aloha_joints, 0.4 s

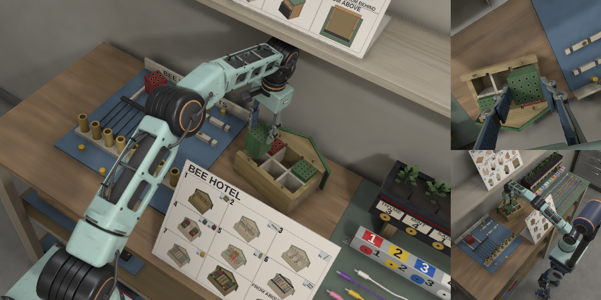R joints -7 59 -25 48 22 77 0, 694 -36 194, -1 1 -100, 22 98 0, 55. Torso joints 448. Base. Camera -166 -344 1201, 57 27 -78, 53 -84 9
[-0.119, 1.026, -0.440, 0.838, 0.387, 1.351, 0.006, 0.40, 0.448, 0.000, 0.000, 0.000]

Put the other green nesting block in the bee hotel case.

[-0.115, 1.034, -0.438, 0.849, 0.386, 1.331, -0.001, 0.33, 0.448, 0.000, 0.000, 0.000]
